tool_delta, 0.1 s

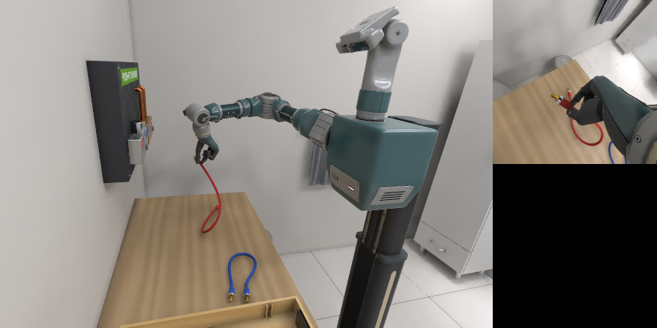R -170 378 1035, -35 94 -2, 70 27 66, 0, tips 17 35 125, 17 56 125, 7 44 69, -10 41 62, -22 40 56. Base. Camera 635, 2 34 94, 100 -6 0

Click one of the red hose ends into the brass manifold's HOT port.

R518489482507497476500t501523491i503480491m500500500r500500500l501501499 B500500500
